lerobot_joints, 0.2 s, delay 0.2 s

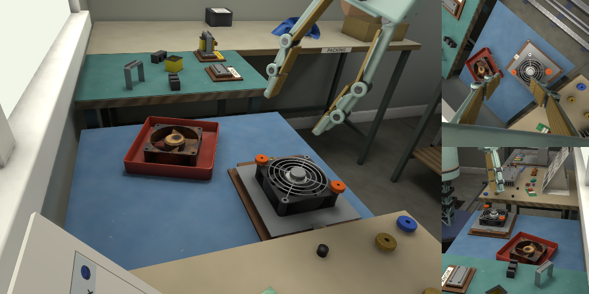R joints -45 47 105 -3 12 105, 645 613 211, 22 20 -96, -80 -52 -29, 90. Torso joints 162. Camera 266 866 413, 78 -25 -57, -27 -96 6
{"j1.pos": -45.1, "j2.pos": 46.7, "j3.pos": 104.6, "j4.pos": -3.0, "j5.pos": 11.5, "j6.pos": 104.8, "grip.pos": 51, "t1.pos": 161.7}

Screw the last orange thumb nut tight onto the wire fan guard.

{"done": true}
